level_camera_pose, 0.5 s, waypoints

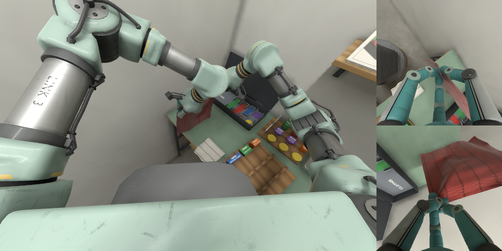R 137 434 490, -44 86 27, -88 -47 8, 17, tips 0 14 138, -21 6 135, -1 -14 141. L -33 434 364, -44 86 27, -50 -49 72, 0, tips 0 10 144, 3 -4 142, -7 -4 143. Base. Head -3 56. Camera 1492, 0 83 55, 100 0 0
R534608373456586527412453508017t500500500i500500500m500500500 L492608341456586527450451572000t500500500i500500500m500500500 B500500500 E500500

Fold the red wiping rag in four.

R538607368458587526411455506041t500510492i495479486m529498476 L496607335458587527449453572020t500479486i478514479m525514479
